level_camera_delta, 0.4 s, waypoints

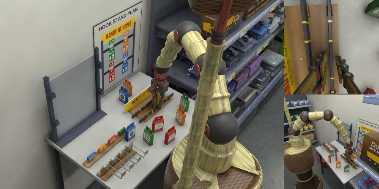R 167 1411 1523, 0 100 0, 78 0 -62, 20. Camera 1447, 4 66 75, 100 -6 0

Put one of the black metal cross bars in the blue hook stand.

R500507499500500501500
